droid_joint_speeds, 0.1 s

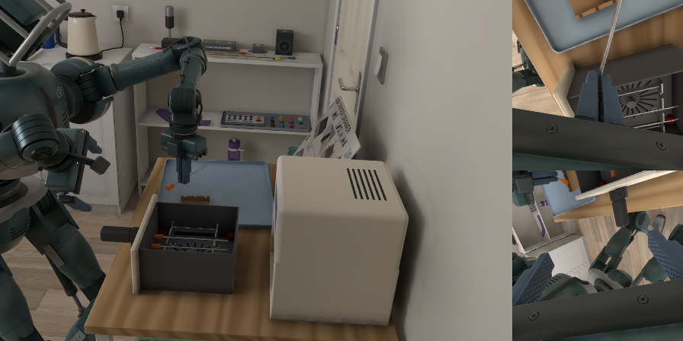R joints 92 59 -67 100 -46 87 -149, 409 -171 1079, -14 70 -70, 27 -65 -71, 110. L joints 114 40 -108 109 107 -82 -30, 424 150 941, 0 0 -100, 100 -10 0, 2. Torso joints 313. Base. Camera 1090 -911 1587, -36 82 -44, 90 43 5

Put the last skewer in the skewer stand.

[0.00, 0.00, 0.00, 0.00, 0.00, 0.00, 0.01, 0.00, -0.15, -0.34, 0.10, -0.37, 0.01, 0.02, -1.20, 1.00, 0.001, 0.000, 0.000, 0.00]
